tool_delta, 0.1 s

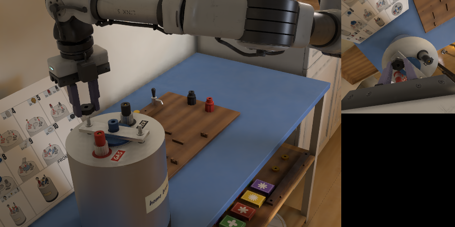R -198 453 809, 0 100 -1, 80 0 60, 31. Base. Camera 776, -2 51 86, 100 5 0

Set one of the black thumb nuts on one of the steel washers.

R500500506500501499470 B500500500
